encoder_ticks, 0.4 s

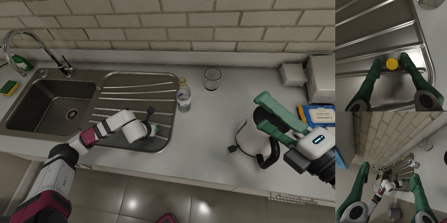R joints 76 2 41 -99 72 15, 577 140 392, 11 97 -23, 21 -25 -95, 100. L joints 0 57 100 -146 77 53, 405 460 23, 36 34 -87, 68 -73 0, 48. Torso joints 839. Camera 332 88 741, 21 47 -86, 81 -58 -12
2909,2074,2512,920,2862,2219,100,2049,2695,3187,384,2924,2652,48,839

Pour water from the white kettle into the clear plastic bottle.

2909,2074,2513,920,2862,2219,100,2052,2711,3198,398,2934,2660,48,839
